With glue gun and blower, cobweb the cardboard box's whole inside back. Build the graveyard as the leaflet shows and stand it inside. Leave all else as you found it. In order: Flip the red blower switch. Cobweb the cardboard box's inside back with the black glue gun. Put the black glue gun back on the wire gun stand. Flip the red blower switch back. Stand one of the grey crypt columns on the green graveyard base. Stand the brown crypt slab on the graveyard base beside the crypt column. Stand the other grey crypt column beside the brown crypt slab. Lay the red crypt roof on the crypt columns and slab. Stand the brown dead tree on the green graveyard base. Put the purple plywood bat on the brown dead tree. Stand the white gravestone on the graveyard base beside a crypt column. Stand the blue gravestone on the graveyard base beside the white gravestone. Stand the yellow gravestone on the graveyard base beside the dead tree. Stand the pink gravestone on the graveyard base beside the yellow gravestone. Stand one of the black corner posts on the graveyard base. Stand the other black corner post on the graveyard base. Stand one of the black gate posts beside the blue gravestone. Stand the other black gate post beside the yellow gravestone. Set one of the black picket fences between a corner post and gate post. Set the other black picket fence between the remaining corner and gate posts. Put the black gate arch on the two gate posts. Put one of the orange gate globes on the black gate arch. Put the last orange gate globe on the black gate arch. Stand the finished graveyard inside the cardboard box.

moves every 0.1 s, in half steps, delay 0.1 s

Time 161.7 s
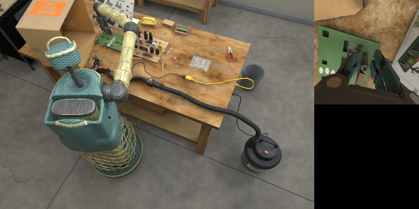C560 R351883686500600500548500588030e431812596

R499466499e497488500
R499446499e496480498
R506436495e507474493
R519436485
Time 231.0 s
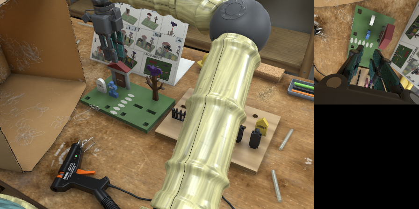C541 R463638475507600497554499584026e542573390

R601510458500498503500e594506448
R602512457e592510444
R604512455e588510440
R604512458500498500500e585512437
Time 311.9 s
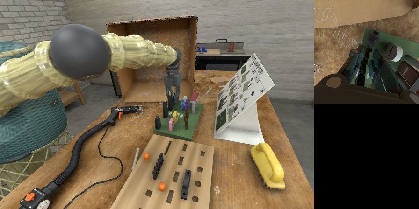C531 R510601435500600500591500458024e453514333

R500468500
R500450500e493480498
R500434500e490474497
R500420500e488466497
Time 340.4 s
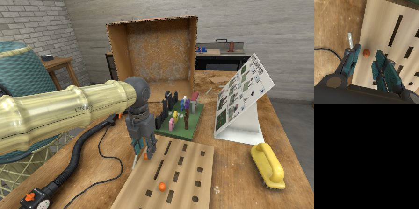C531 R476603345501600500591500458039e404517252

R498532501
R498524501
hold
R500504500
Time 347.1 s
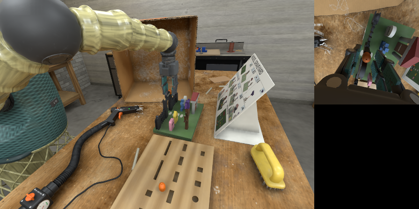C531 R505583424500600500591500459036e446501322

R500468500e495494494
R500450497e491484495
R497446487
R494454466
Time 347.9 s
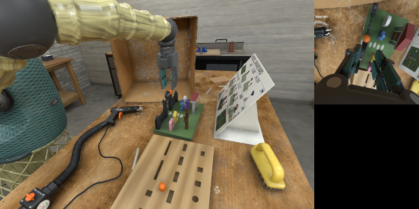C531 R503571413500600500591500459036e440496311

R484526394e462516411
R484526394e460520412
R486528393e457520414
R486528393e455522419
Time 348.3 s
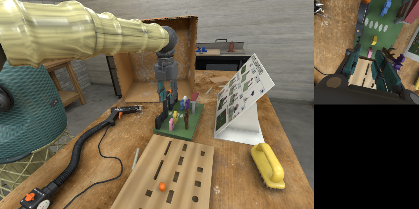C531 R500577387501600500591500459036e430501287

R484528394498500501503e453528420
R484528394e452528424
R485526395e448526426
R485526395e446528430
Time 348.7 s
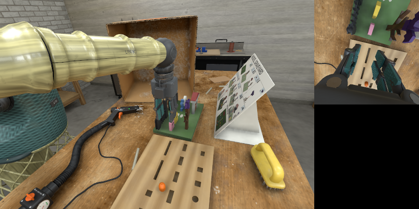C531 R497583366500600500591500459039e422506274

R485526395e442528431
R485526395e443532435
R486524400e445532441
R487524407e448530449
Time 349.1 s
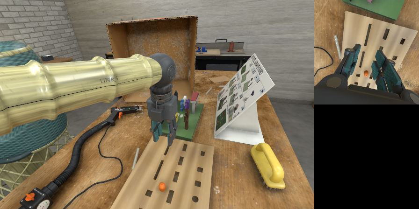C531 R494588343500600500591500459039e410513259

R488522419e454528457
R488518429
R491516442
R493516452
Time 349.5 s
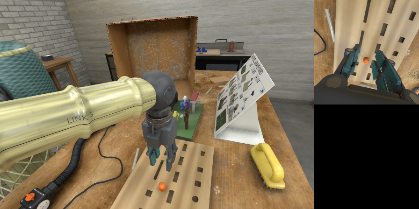C531 R492594323500600500591500459039e398520247

R495518464
R496520478
R499520488
R499516496
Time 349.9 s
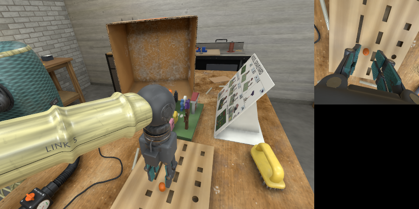C531 R491597316500600500591500459039e395522245

R500510500
hold
hold
hold
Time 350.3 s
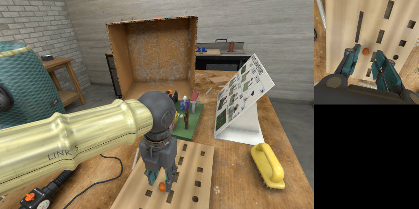C531 R491600315500600500591500459039e395522245

R497508502
R496518501
R497528500e498516494
R498534501
R498532501
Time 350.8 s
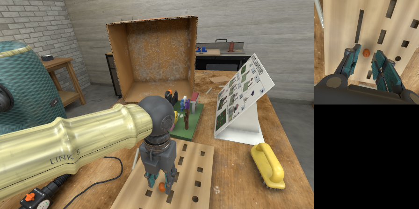C531 R490604315500600500591500459039e396525245

R500524503499500498500
R500512503
hold
hold
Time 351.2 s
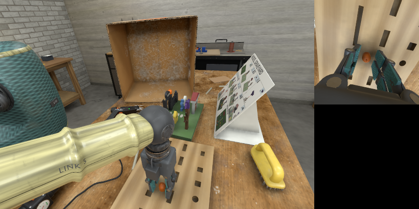C531 R490609316501600499591499459039e396526245

R500498500500500500470
hold
hold
hold
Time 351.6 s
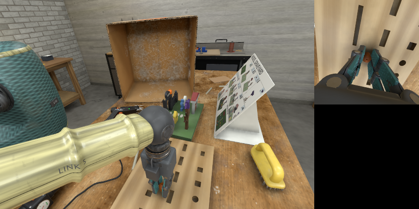C531 R490609315501600500591499459018e396526245

hold
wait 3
R498488501
R498476504
R501462514
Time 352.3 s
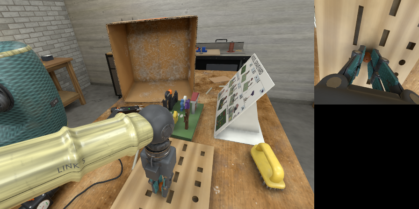C531 R490607316501600500591499459018e396525245

R504452528
R505448552e523478520
R504450575
R508458592
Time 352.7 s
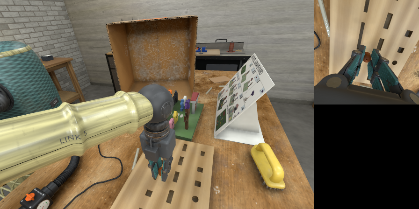C531 R491598323501600499591499459017e398521247

R509460604e555464551
R509462607
R509464607503500500500
R509464604e551466559
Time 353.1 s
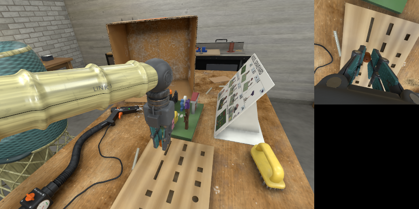C531 R493588348500600499591499459017e412511261

R509462607e552470564
R507464608e550468568
R507464608e549468571
R509462607e546470573
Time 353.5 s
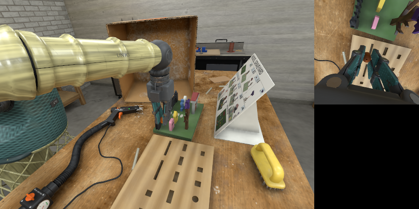C531 R494582368500600500591500459017e420506272

R508464602e542470574
R507466598e538474572
R507468591e534478567
R507472581e529482561
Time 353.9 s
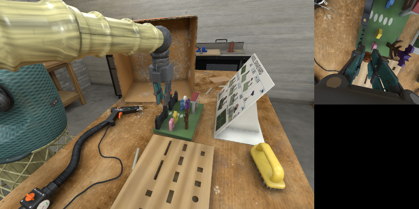C531 R496574390500600500591500459017e430499288

R505476569e523484553
R505484556e518488547
R504490548e515494536
R503502533
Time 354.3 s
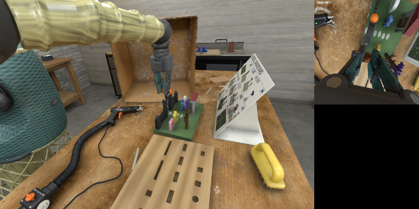C531 R497570404500600500591500459017e435495301

R501518522
R500532510
R501536504
R498530501
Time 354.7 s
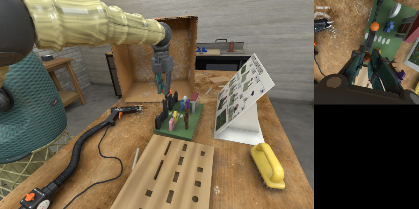C531 R497575408500600500591500459017e438497305

R498518501
hold
R500502500
hold
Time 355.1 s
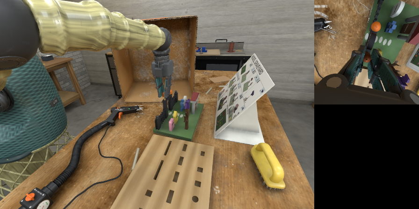C531 R497577408500600500591500459017e438497305

hold
hold
R500504500
R500508500e503510498
R500512500500502500500
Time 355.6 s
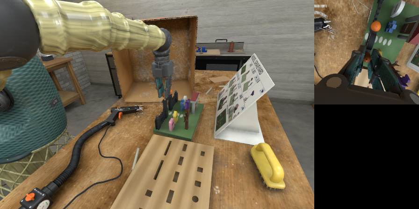C531 R497578408500600500591500459017e439498305

R500512500
R501510502
R500510503
R500512500
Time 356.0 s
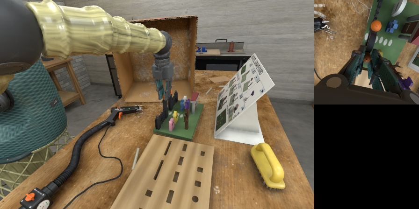C531 R498581408500600500591500458017e439499305

R500512500
R500508500
hold
hold
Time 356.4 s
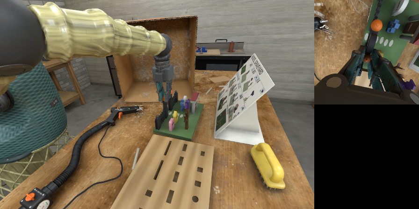C531 R498583408500600500591500458017e439500305

R500502500500500500518
hold
hold
hold
